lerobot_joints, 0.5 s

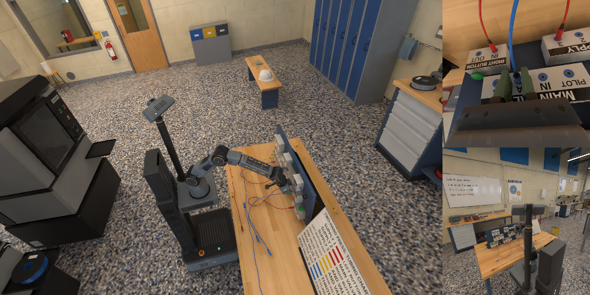R joints 28 40 75 13 44 -29, 620 -262 163, 40 -4 -92, 10 100 0, 20. Torso joints 462. Base. Camera 216 -1064 1327, 4 76 -65, 97 -19 -15
{"j1.pos": 27.7, "j2.pos": 39.8, "j3.pos": 75.1, "j4.pos": 12.6, "j5.pos": 43.9, "j6.pos": -29.5, "grip.pos": 21, "t1.pos": 462.3, "forward.pos": 0.0, "left.pos": 0.0, "turn_left.pos": 0.0}

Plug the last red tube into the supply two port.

{"j1.pos": 29.8, "j2.pos": 30.7, "j3.pos": 87.9, "j4.pos": 8.4, "j5.pos": 39.0, "j6.pos": -18.0, "grip.pos": 21, "t1.pos": 462.2, "forward.pos": 0.1, "left.pos": 0.0, "turn_left.pos": 0.0}
